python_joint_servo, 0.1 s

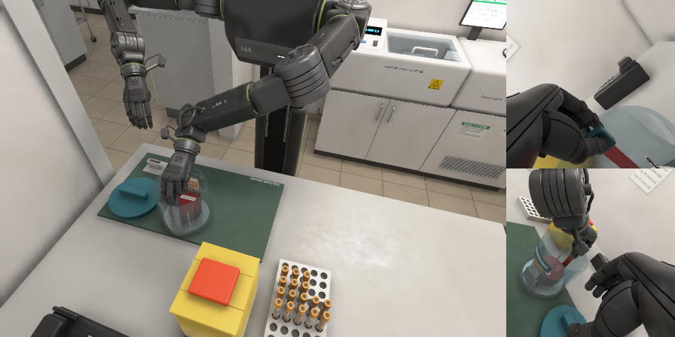R joints 109 83 -123 133 64 -30 22, 433 -220 226, 16 13 -98, 76 62 21, 42, tips 13 12 104, 17 67 106, 3 67 105, -11 67 103, -23 69 92. L joints 90 -1 -122 84 32 -78 122, 588 -53 146, 38 5 -92, -90 -19 -38, 5, tips 13 -31 104, 20 -48 106, 4 -49 106, -9 -36 47, -18 -35 43. Torso joints 819. Base. Camera 912 297 711, -64 -27 -72, -40 91 2
right.servo_j([1.897, 1.448, -2.154, 2.324, 1.120, -0.526, 0.392])
right.gripper.move(0.042)
right.move_thumb(0.013, 0.012, 0.104)
right.move_index(0.017, 0.067, 0.106)
right.move_middle(0.003, 0.067, 0.105)
right.move_ring(-0.011, 0.067, 0.103)
right.move_little(-0.023, 0.069, 0.092)
left.servo_j([1.566, -0.021, -2.125, 1.471, 0.553, -1.369, 2.122])
left.gripper.move(0.005)
left.move_thumb(0.013, -0.031, 0.104)
left.move_index(0.020, -0.048, 0.106)
left.move_middle(0.004, -0.049, 0.106)
left.move_ring(-0.009, -0.036, 0.047)
left.move_little(-0.018, -0.035, 0.043)
torso.move(0.819)
base.move(0.000, 0.000, 0.000)

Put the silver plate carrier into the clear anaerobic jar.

right.servo_j([1.905, 1.446, -2.160, 2.310, 1.195, -0.517, 0.288])
right.move_little(-0.023, 0.068, 0.092)
left.servo_j([1.573, -0.004, -2.127, 1.495, 0.534, -1.348, 2.128])
left.gripper.move(0.000)
left.move_thumb(0.017, -0.051, 0.096)
left.move_index(0.018, -0.035, 0.101)
left.move_middle(0.004, -0.039, 0.100)
left.move_little(-0.018, -0.034, 0.044)
